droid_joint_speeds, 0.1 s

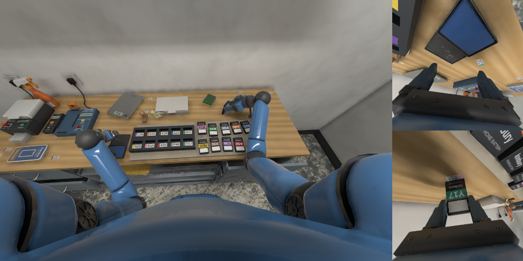R joints 17 27 85 41 -90 -58, 670 -241 70, 47 54 -70, -76 65 0, 51. L joints 31 3 127 0 -96 0, 465 450 76, 49 29 -82, -52 85 0, 94. Torso joints 578. Base. Camera 99 -3 690, 54 -3 -84, -6 -100 0

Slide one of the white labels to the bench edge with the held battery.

[0.14, 0.39, -0.66, 0.27, -0.49, -0.89, 0.53, 0.00, 0.00, 0.00, 0.00, 0.00, 0.00, 0.00, 0.000, 0.000, 0.000, 0.00]
